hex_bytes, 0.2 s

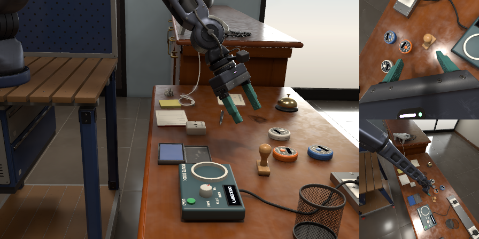R 187 331 941, 50 83 -26, -62 13 -77, 86. Camera 1209, 1 36 93, 100 -3 0

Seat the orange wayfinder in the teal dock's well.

8E86FB9BA81B87B64F383
